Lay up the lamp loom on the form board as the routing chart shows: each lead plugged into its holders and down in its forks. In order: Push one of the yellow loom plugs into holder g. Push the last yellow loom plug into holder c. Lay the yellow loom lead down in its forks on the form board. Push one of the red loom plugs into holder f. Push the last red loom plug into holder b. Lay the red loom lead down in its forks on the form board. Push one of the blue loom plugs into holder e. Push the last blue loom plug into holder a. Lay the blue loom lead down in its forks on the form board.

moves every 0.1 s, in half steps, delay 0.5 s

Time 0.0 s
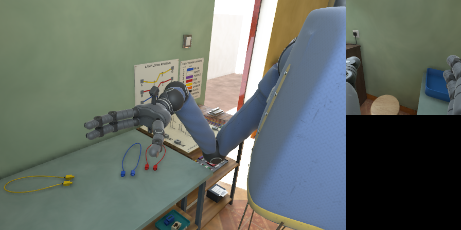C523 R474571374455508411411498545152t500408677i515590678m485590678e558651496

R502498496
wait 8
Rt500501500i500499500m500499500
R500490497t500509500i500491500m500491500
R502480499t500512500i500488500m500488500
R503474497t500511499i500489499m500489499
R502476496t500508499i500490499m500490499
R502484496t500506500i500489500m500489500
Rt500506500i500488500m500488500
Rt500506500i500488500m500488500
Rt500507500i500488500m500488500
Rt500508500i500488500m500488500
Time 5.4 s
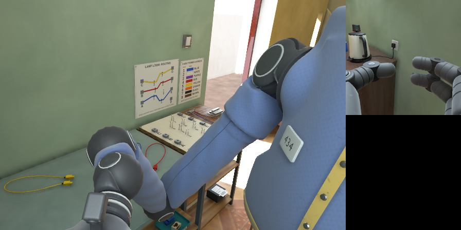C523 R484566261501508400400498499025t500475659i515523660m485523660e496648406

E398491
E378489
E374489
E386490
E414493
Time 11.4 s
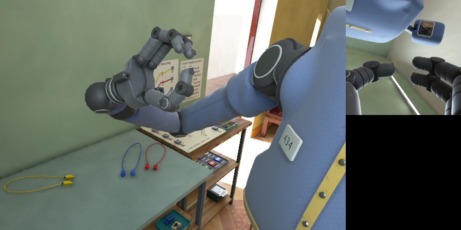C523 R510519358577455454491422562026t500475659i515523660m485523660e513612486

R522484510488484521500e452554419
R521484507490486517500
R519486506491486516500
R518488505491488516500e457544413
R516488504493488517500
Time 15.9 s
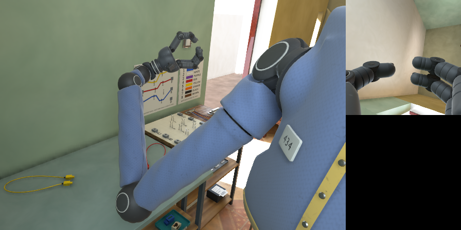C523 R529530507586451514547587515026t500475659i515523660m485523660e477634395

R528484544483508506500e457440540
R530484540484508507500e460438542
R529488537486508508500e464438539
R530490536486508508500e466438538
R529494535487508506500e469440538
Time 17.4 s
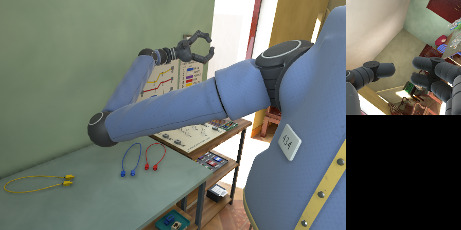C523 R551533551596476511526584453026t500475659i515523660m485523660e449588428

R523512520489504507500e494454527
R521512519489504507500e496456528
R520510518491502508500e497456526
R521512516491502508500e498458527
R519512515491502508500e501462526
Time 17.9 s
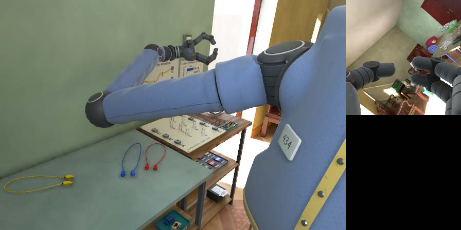C523 R557537558598484508518580443026t500475659i515523660m485523660e446574435

R519514515491502508500e503466527
R517514514492502507500e502466524
R515514513492502507500e502466524
R515512511492502507500e503466523
R513512510494502506500e504470521
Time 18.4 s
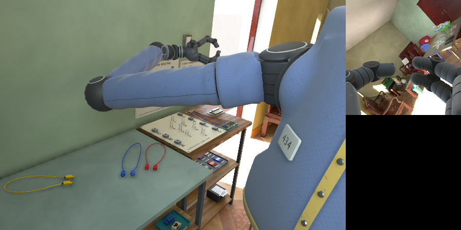C523 R561541563599491506511575435026t500475659i515523660m485523660e445564440

R513512510494500506500e504474521
R511512509494500506500e505478519
R512510507494502506500e507476520
R510510506494502506500e507478520
R509510505494500506500e505484519
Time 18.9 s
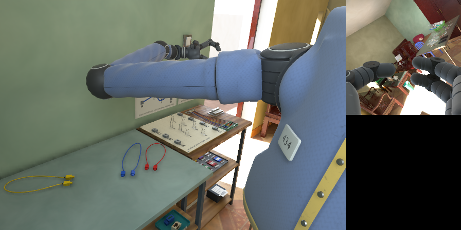C523 R565546567600498504504570429026t500475659i515523660m485523660e446553447

R509508505495500504500e505484515
R509506505496500502500e505484515
R507506504496500502500
R506506501496500502500
R506504501496500502500
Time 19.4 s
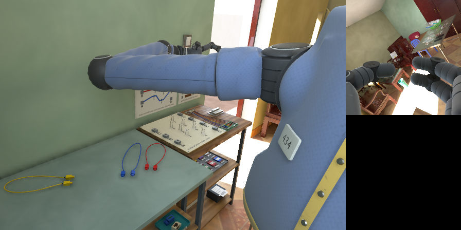C523 R567549570600503503500567425026t500475659i515523660m485523660e446548450

R506502501498500503500
R506502501498500503500
R504500500
R503500499e503492511
Re502490508
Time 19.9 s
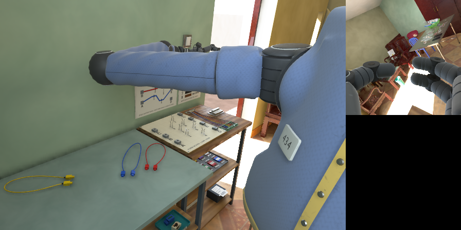C523 R569552571600505502499563423026t500475659i515523660m485523660e447544452

hold
hold
hold
hold
hold
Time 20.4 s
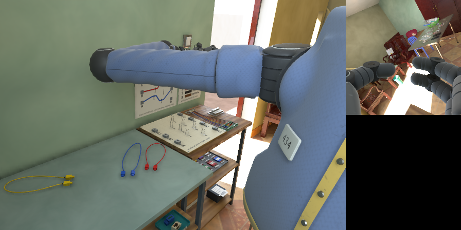C523 R569553572600507502498563422026t500475659i515523660m485523660e447542453

R502496497
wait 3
R481504485493498517500
R453512469486496533500e483396474
R426518448480490551500e477370455
R411526438475484564500e486368453
R408528436472482565500e497358457
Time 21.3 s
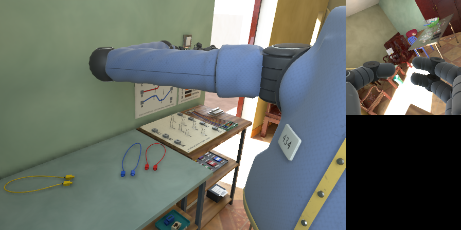C523 R569553572600507502498563422026t500475659i515523660m485523660e447542453

R414530441472480560500e512344463
R414534441472476558500e521346464
R406536435472470558500e526356459
R401538432471462555500e529374461
R398540428473458551500
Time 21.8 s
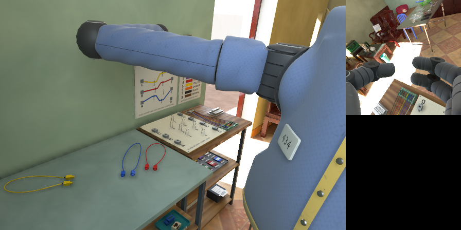C523 R551560561589545507485545412026t500475659i515523660m485523660e442510439

R398544428477456549500
R399544431480452546500
R399544431483450546500
R400546429488448546500
R400546429492446546500e521456491
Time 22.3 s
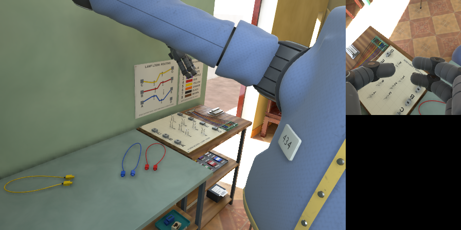C523 R524572544554584511498514401026t500475659i515523660m485523660e446477425

R400546429497446542500e517468494
R401548427499442534500e502490488
R399550426502438524500e486514476
R398552425506434513500e473534455
R398552425510430503500e463550435
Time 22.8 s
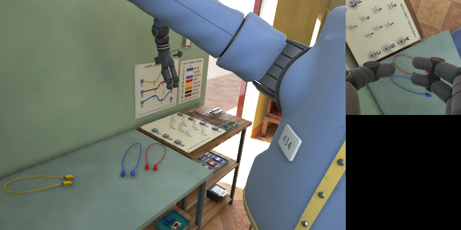C523 R495585526511599512540507408026t500475659i515523660m485523660e451462416

R399550423510424494500e459564419
R400550422512422486500e460576405
R401552423513422482500e466578402
R400552425509420480500e472578408
R400552425506420481500
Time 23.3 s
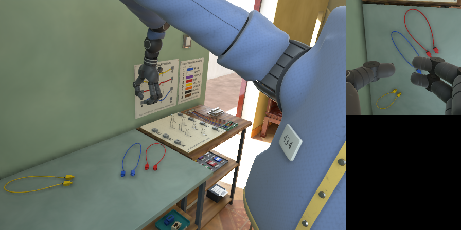C523 R466599507484598511581519444026t500475659i515523660m485523660e447466402

R400552425504424477500
R399550424501426473500
R400550422497428468500
R399550424494430462500
R399552424490434457500e486574501
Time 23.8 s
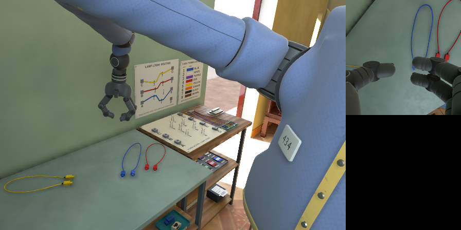C523 R439613487492599510599506515026t500475659i515523660m485523660e438486375

R403552428485440457500e484548544
R410548435481446457500e484518585
R417540439479452460500e485506616
R430530449481462468500e486524621
R448522461485472478500e490540610
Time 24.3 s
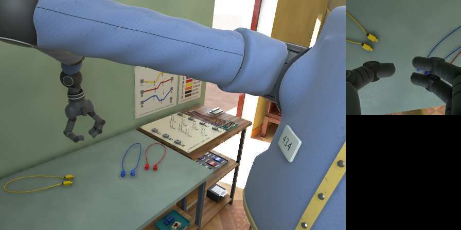C523 R411628466517598510564481574026t500475659i515523660m485523660e435507361

R475510479491486488500e493534572
hold
hold
hold
hold
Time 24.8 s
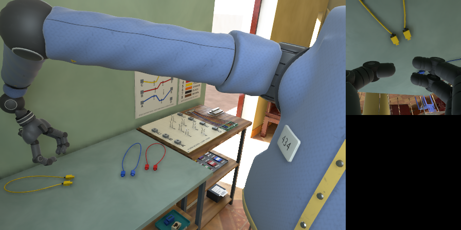C523 R390640451546588509520480596026t500475659i515523660m485523660e432511380

hold
R503500499
R504500500
hold
R504496498
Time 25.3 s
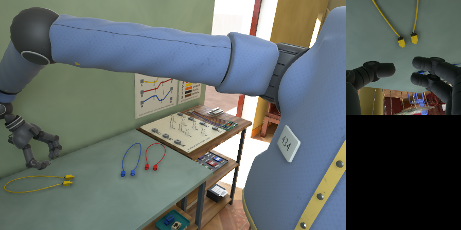C523 R387641448551586509513482598026t500475659i515523660m485523660e432514386

hold
hold
R505506499
R508522498
R511544497500502500500
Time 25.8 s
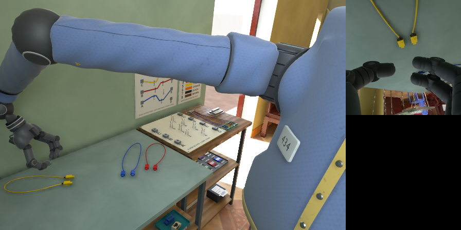C523 R387642449551586508514483598026t500475659i515523660m485523660e432514387

R514564496500504500500
R516576496500504500500
R515576495
R518566497501502503500
R519550499501502503500
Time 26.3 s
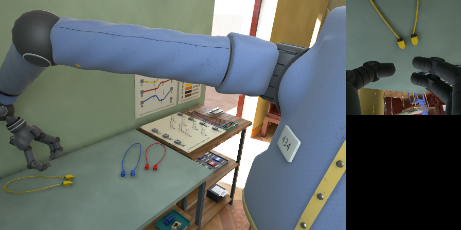C523 R388644448551586508514483598026t500475659i515523660m485523660e431516387

R523530500
R529516502
R527508502
R521502500500500500500
R514498499
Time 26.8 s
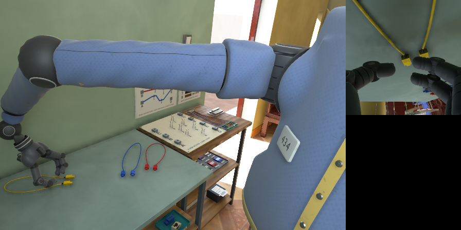C523 R391665448551586507517483597026t500475659i515523660m485523660e431531389

R509498501i500500501
hold
hold
hold
R504500498i500502502
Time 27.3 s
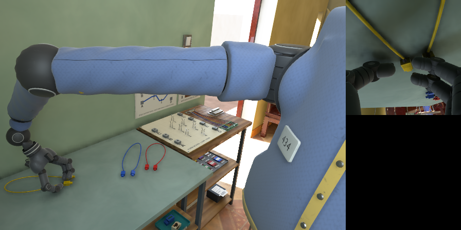C523 R397669449551586507517483597025t500475659i515523659m485523660e431533385

R504504498
hold
Ri500502502
Ri500502502
hold
Ri500503502
hold
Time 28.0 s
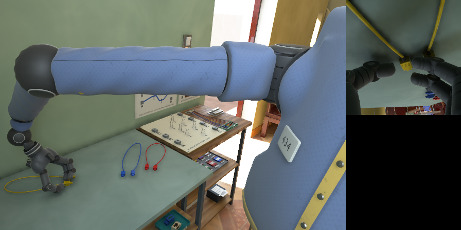C523 R397669449551586507517482597025t500475659i515522660m485523660e431533384

R504498500498502499500
R504494500
Ri500503502e500498528
R507496500
R507500500
R505504499
hold
Ri500501500
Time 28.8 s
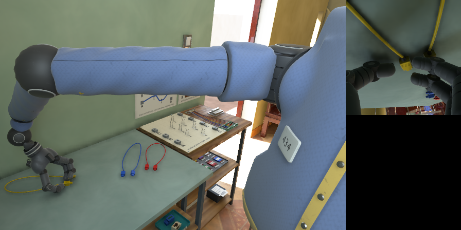C523 R397669449551586507518482597026t500475659i515524661m485523660e431532385

R503502499
Ri500501500
Ri500500501
hold
Rt500504500i500497501m500496501
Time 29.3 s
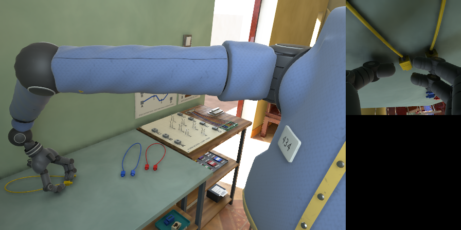C523 R398669449551586507518482597026t500475659i515524660m485523660e431532385

Rt500505500i500495500
Ri500495500m500495500
Rt500503500i500495500m500494500
Rt500503500i500496501m500494500
Rt500503500i500496501m500495500
Rt500503500i500495501m500494500
Rt500498500i500501500m500494500
Ri500501499m500494499
